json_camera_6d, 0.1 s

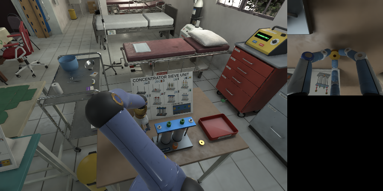R -18 216 829, 0 74 68, -96 -20 22, 24, tips 0 -21 146, 17 9 145, -17 9 145. Base. Camera 760, 0 -73 -69
{"arm": {"position": [-0.018, 0.216, 0.829], "rotation": [-0.295, 0.648, -0.702, -0.955, -0.199, 0.218], "gripper": 0.024, "thumb": [0.000, -0.021, 0.146], "index": [0.017, 0.009, 0.145], "middle": [-0.017, 0.009, 0.145]}, "base": [0.000, 0.000, 0.000]}

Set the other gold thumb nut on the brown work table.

{"arm": {"position": [-0.018, 0.221, 0.833], "rotation": [-0.290, 0.655, -0.698, -0.957, -0.197, 0.212], "gripper": 0.009, "thumb": [0.000, -0.010, 0.142], "index": [0.007, 0.001, 0.139], "middle": [-0.007, 0.002, 0.140]}, "base": [0.000, 0.000, 0.000]}
